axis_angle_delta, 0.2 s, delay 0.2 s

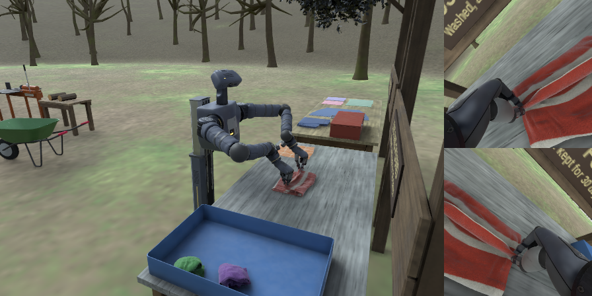R 497 -91 861, 2 -1 -100, 100 -5 3, 0, tips 16 39 124, 16 54 126, 7 45 63, -10 43 56, -22 42 51. L 518 153 859, 2 0 -100, -100 5 -2, 0, tips 15 -39 125, 16 -55 126, 7 -45 63, -10 -43 56, -22 -42 51. Base. Camera 884 -1568 1616, -44 83 -34, 88 47 -2

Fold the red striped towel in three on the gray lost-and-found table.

right position: -2.1 0.0 -2.4; rotation: -0.14 0.98 0.12 0.2; thumb: 0.4 3.8 -2.2; index: 0.9 -4.0 -2.5; middle: 0.0 0.0 0.0; ring: 0.0 0.0 0.0; little: 0.1 -0.1 0.0
left position: -2.1 0.0 -2.2; rotation: 0.07 0.99 -0.11 0.3; thumb: 0.6 -4.2 -2.3; index: 0.9 4.1 -2.5; middle: 0.0 0.0 0.0; ring: 0.0 0.0 0.0; little: 0.1 0.1 0.1
base: 0.0 0.0 0.0
